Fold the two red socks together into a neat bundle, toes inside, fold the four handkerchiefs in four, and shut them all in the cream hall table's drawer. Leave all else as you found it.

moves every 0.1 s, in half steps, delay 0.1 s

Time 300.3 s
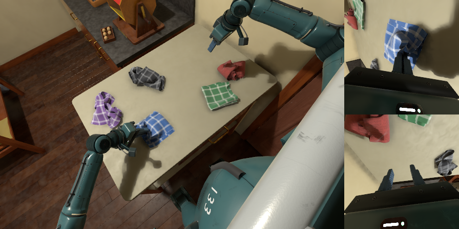C564 R532626393476594525428500431045e609591345 L456662312555571544444570456003e414626213

hold
L499504498504500495500
L498508497505500491500
L494510495507500489500
L495508496507500492500
L498504497
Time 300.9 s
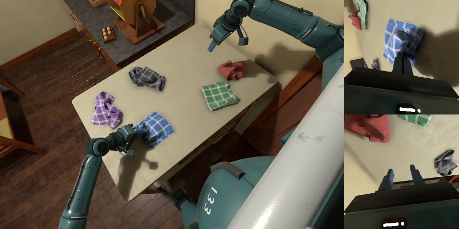C564 R532626393476594525428500431045e609591345 L456663311559566547449575459003e415627211

L499502498502500499500
L500500500
hold
hold
L500498500500500500510
hold
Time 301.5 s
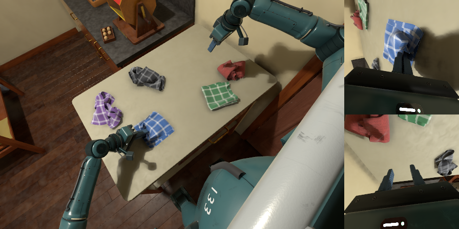C564 R532626393476594525428500431045e609591345 L455663311559565548449576460003e415628210

L500496500
L500496500500500500507
L500496500
L499498498
hold
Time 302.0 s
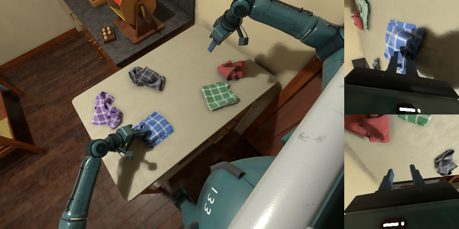C564 R532626393476594525428500431045e609591345 L455662311559565548449576460020e415628210

L500498500
hold
hold
L490498490
L477496480500500500503
L469494476498500501500
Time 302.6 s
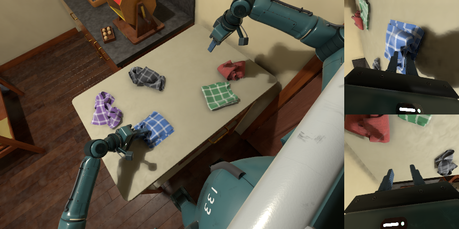C564 R532626393476594525428500431045e609591345 L455662311559565548449576460020e415627209

L472492476495500504500
L473488478493500508500
L474484480492500509500
L478480484490500513500
L483474488486500518495
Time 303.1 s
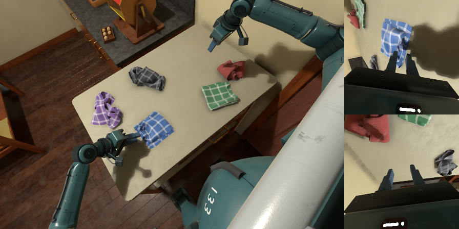C564 R532626393476594525428500431045e609591345 L447659304556569545446572457023e412623204

L488470491485500519500
L489470493486500518500e488472520
L494482495491500512500
hold
L500500500
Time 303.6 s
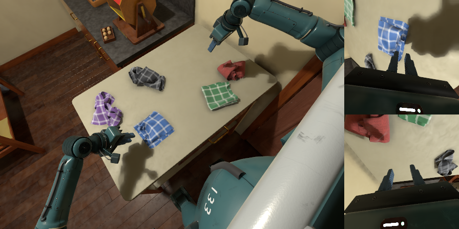C564 R532626393476594525428500431045e609591345 L443652302544582536436557449018e410616207

hold
hold
hold
L506500505501512507500
L512500509499526516503
L513500510500530520500
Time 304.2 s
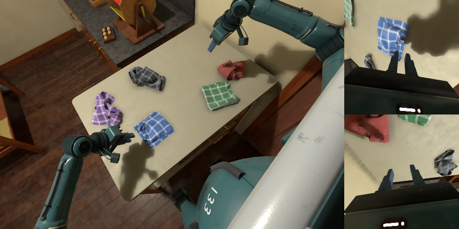C564 R531626393476594525428500431045e609591345 L444652302544583535433556452018e410616209

L512502509500530520500
L512502509500530520500
L511500511502530519500
L511500511502530519500
L511498511500530520503
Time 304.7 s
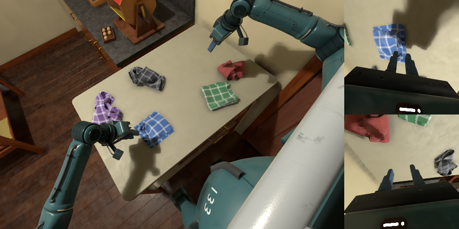C564 R532626393476594525428500431045e609591345 L447653305536590524413542475021e410616219

L511498511500530520500
L511500511502530519500
L510500510502530519500
L511500511500530520500
L510500513500530520500
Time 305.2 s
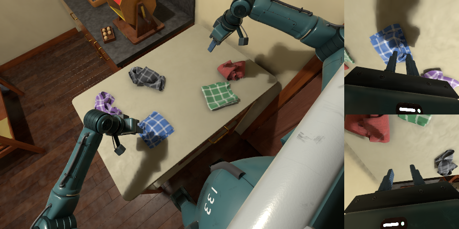C564 R532626393476594525428500431045e609591345 L450653308525595516403525502024e411615229

L511500511502532519504
L515504513499532516500
L517508515497532512500
L518510516496534511500
L518512516494534512500
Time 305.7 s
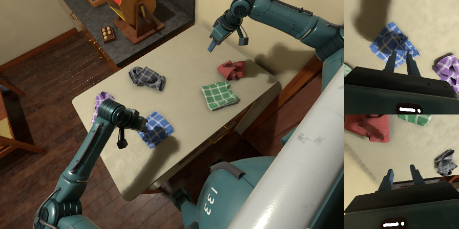C564 R532626393476594525428500431045e609591345 L454653311514598510405510531028e414613238

L518512516494534512500
L518510516496534511504
L518510516496534511500
L515510516497532512500
L515514516494532512500
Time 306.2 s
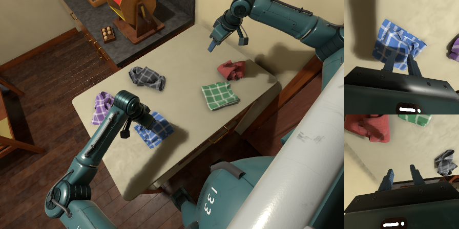C564 R532626393476594525428500431045e609591345 L459656316506600503420503559032e419612249

L513520513493528513500
L509528508491524515500e521492530
L501532502490520513500
L485526491493510508500
L474518480
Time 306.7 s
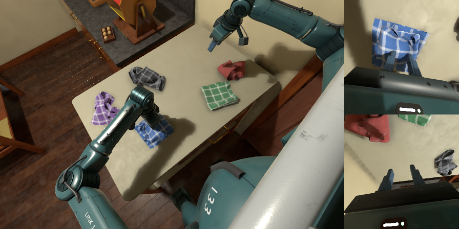C564 R532626393476594525428500431045e609590345 L461662318493600495437499578032e424610257

L468510475502500499500
L468504475502500496500
L468502475504500495500
L469502476504500495500
L481500485
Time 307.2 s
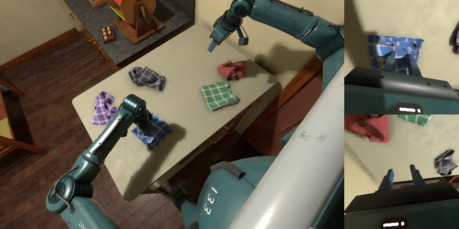C564 R532626393476594525428500431045e609590345 L453665312494600496438500578032e419611248

hold
L500500500500500500500
hold
hold
L498494497503498498497
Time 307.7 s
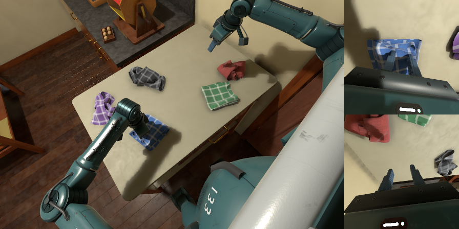C564 R532626393476594525428500431045e609590345 L451665310496600497438500578032e417612245

L497488492505494494500
L494486489505492494500
L491490489504490495500
L490496487502490499500
L488502484500490500500
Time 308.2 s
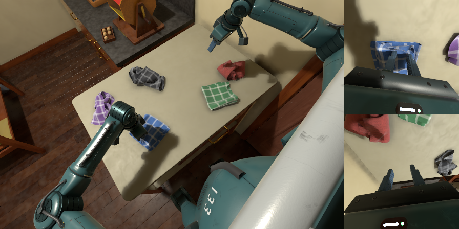C564 R532626393476594525428500431045e609590345 L449663308500600500433500574029e415611241

L486510483500488500500
L486516485500488500500
L493512491
L498504497
hold
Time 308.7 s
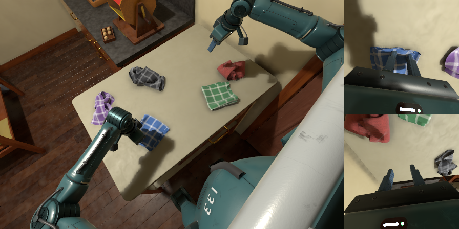C564 R532626393476594525428500431045e609590345 L446665305500600501427499569029e413612236

hold
L500502500
L500504500
L500508500
L497510500
L497510500
L500500500
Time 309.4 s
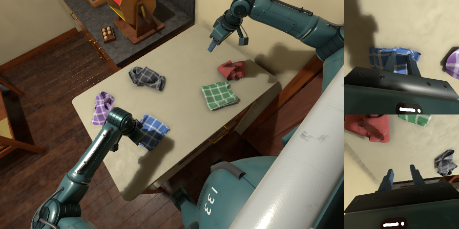C564 R532626393476594525428500431045e609590345 L446666305500600501427499569029e413613236

hold
L500500500
hold
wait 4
L496502495
L491504482500502500500
